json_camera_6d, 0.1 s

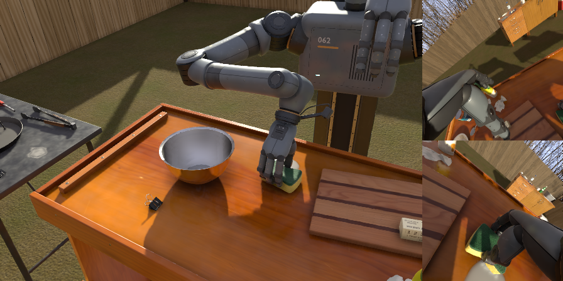R 182 88 994, 8 83 55, -59 49 -65, 42, tips 17 15 124, 26 74 125, 6 72 125, -15 69 121. L 289 -155 687, 7 83 56, 41 -54 74, 96, tips 17 13 122, 29 -106 123, 6 -107 125, -18 -107 121. Camera 670, -7 -83 -56
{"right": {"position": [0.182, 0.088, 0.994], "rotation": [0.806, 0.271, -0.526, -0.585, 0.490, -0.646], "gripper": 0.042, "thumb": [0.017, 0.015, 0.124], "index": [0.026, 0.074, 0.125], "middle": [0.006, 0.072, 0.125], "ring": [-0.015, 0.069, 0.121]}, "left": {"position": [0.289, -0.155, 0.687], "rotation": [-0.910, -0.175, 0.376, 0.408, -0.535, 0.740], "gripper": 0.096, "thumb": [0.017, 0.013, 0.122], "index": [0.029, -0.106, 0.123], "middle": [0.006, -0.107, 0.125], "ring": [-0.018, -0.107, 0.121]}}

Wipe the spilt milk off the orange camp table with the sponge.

{"right": {"position": [0.195, 0.080, 1.018], "rotation": [0.807, 0.271, -0.526, -0.585, 0.490, -0.646], "gripper": 0.027, "thumb": [0.017, 0.023, 0.124], "index": [0.026, 0.071, 0.125], "middle": [0.006, 0.071, 0.125], "ring": [-0.014, 0.066, 0.121]}, "left": {"position": [0.289, -0.155, 0.687], "rotation": [-0.910, -0.175, 0.376, 0.408, -0.535, 0.739], "gripper": 0.096, "thumb": [0.017, 0.013, 0.122], "index": [0.029, -0.106, 0.123], "middle": [0.006, -0.107, 0.125], "ring": [-0.018, -0.107, 0.121]}}
